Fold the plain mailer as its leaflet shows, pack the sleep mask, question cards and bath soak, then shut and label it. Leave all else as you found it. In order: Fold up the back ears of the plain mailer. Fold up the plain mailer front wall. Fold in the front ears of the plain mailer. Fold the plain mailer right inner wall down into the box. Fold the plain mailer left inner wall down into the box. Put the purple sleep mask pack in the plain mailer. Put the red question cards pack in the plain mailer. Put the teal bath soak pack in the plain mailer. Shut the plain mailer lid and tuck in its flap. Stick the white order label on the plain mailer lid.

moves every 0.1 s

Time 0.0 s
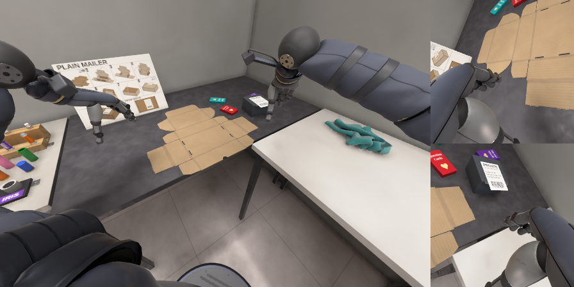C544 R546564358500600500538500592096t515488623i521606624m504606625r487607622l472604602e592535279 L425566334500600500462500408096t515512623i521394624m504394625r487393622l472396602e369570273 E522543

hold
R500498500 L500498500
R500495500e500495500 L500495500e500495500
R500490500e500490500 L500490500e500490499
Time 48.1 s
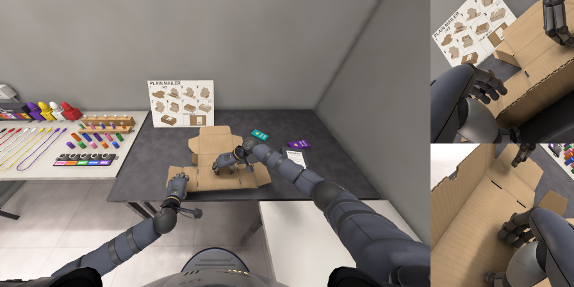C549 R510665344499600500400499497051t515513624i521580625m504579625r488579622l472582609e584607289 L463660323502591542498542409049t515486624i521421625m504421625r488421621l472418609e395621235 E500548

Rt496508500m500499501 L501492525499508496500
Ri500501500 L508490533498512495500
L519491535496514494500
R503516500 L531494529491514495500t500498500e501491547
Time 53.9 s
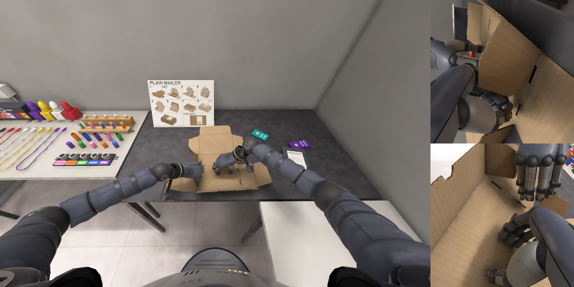C549 R510664343500600500400500497045t515518624i520579625m504578625r488579622l472582609e585607288 L475661344505577563401498510000t515458624i521450626m504451625r488449621l472447609e389605269 E500548

R501456484500506501500t500497501i501500500l500499500e525488495 L501508499t501497499i499502499m500500501
R499449479501513502500t500498501m500501501l501500500 L500506498t501499499i500502499m501500500
R497462477502523503500t500498500 L499505498m500501499
R495479477502531505500i500501500m500501500 L499506499i500503499
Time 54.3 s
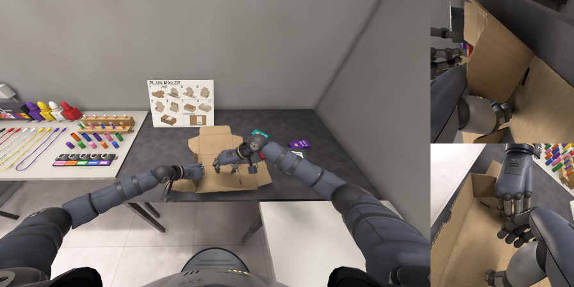C549 R510648336498600501401498511049t515515625i521579625m504579625r488579622l473582609e596603283 L475663344505577564401499510000t515458624i521449626m504450625r488449621l472447609e389606269 E500548

R493486479503534506500
R492488479503535507500
R491489478503535507500
R489493476505534506500 Li500501500
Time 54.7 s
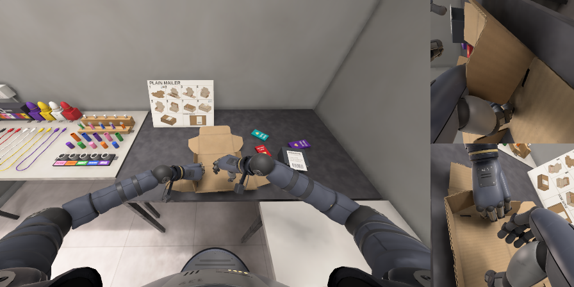C549 R506641325491599509422487562051t515514624i521579625m504580625r488579622l473582609e600611270 L475664344506577564401499510000t514459624i521450625m504451624r488449621l472447609e389606269 E500548

R483499473507532506500
R479505469509531506500 Lt501497499
R476509467511529505500
R475512466512526504500
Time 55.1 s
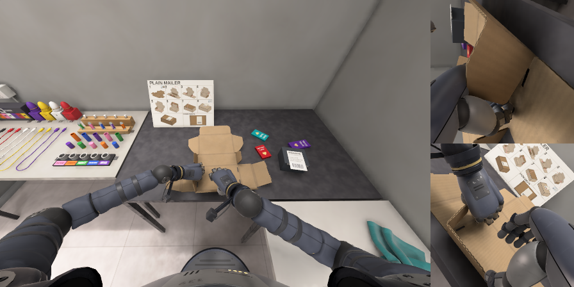C549 R498642313489596527459471587051t515514624i521579625m504580625r488579622l473582609e585628250 L475664344506577564401499510000t514460624i521450625m504451624r488449621l472447609e389606269 E500548

R473517466512524504500e454522446 Li501500500
R470524466512524504500e456514457 Lt500497499
R471528473510519503500e462508471
R478530488506510501500e476503487
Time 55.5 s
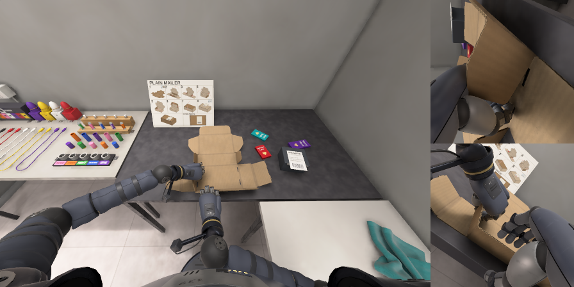C549 R487650300495589545491455589051t515514624i521579625m504580625r488579622l473582609e567635231 L475663344506577564401499510000t514460624i521450625m504451624r488449621l472447609e389606269 E500548

R488526499
R496514502
hold
Lt501497499
